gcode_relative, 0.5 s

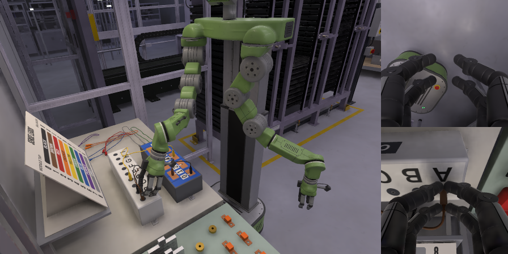R 652 128 952, 43 -6 -90, 14 99 0, 0, tips 18 -9 145, 18 7 145, -18 8 146, -18 -11 146. L 4 490 669, 0 1 -100, 89 47 0, 24, tips 18 20 146, 18 -20 147, -18 -20 147, -18 20 147. Base. Camera 920 747 1586, -55 -67 -49, -75 66 -6

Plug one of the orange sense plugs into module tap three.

T1 G91 G1 X-40.0 Y-40.6 Z11.1 A2.8 B3.4 C-7.4 S17.7
T1 M100 (thumb) 0.0 -6.3 0.8
T1 M100 (index) 0.0 6.9 0.5
T1 M100 (middle) 0.0 7.8 0.5
T1 M100 (ring) 0.0 -6.9 0.9
T2 G91 G1 X-0.1 Y0.0 Z0.0 A0.0 B0.0 C0.0 S23.3
